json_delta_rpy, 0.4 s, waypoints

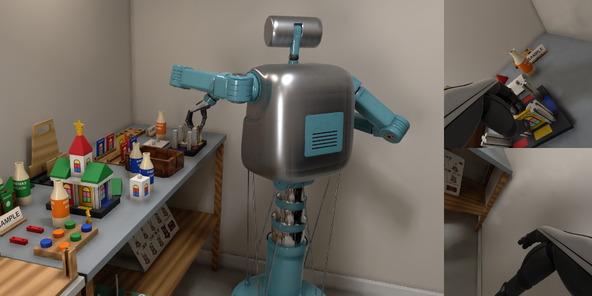R 249 -350 0, -9 0 -100, 100 0 -9, 96, tips 15 -12 123, 21 106 124, 4 106 125. L 537 169 104, -1 1 -100, -58 -81 0, 22, tips 15 -28 124, 21 -66 125, 5 -65 125. Base. Camera -1279 1075 664, 82 -48 -31, -49 -87 4

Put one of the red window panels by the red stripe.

{"right": {"position": {"x": -0.1, "y": 0.0, "z": 0.2}}, "left": {"position": {"x": 6.3, "y": 39.2, "z": 47.9}, "rotation": {"roll": 0.0, "pitch": -0.1, "yaw": -1.1}, "grip": 0.24, "thumb": {"thumb_x": 0.0, "thumb_y": -0.2, "thumb_z": 0.5}, "index": {"index_x": 0.1, "index_y": -0.4, "index_z": 0.5}, "middle": {"middle_x": 0.0, "middle_y": -0.3, "middle_z": 0.0}}, "base": {"forward": 0.1, "left": 0.1, "turn_left": 0.0}}
